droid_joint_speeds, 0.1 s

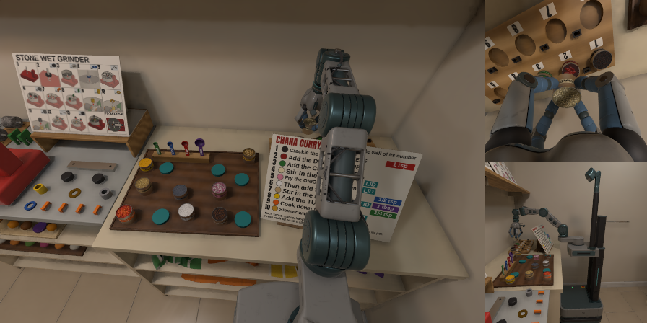R joints 2 1 42 56 2 74 -33, 750 -38 1014, 13 -2 -99, 87 48 11, 46, tips 0 -32 157, 33 0 157, 0 33 157, -31 0 157. Torso joints 595. Base. Head 5 48. Camera 19 170 1566, 67 6 -74, 9 -100 0

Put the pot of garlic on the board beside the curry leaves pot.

[0.27, 0.10, 0.40, -0.69, -0.11, 0.30, -0.11, 0.81, 0.000, 0.000, 0.000, 0.000, 0.000, 0.000, 0.000, 0.000, 0.000, 0.000, 0.000, 0.000, 0.000, 0.000, 0.000, 0.00, 0.00, 0.00]
